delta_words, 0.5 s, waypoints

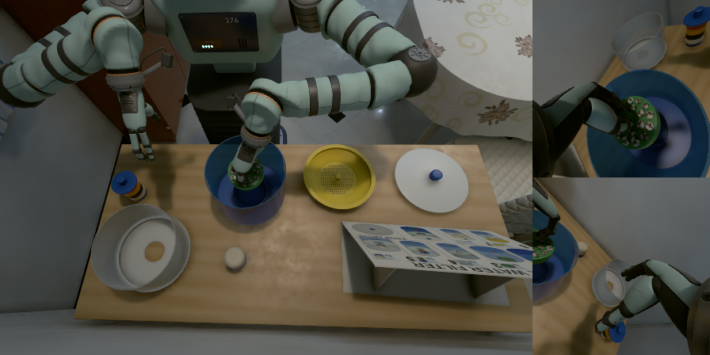R -270 498 324, 0 100 0, -2 0 -100, 81, tips 13 -10 103, 18 89 104, 3 90 105. L -76 596 294, -4 97 23, 40 -19 90, 11, tips 12 -28 104, 18 -51 105, 4 -52 105. Base. Camera 783, -3 91 41, 100 4 0

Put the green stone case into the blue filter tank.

R right 0 L left 1 down 97 away 1 tipaway 0 close 11t502485495i499513495m500505498 B500500500
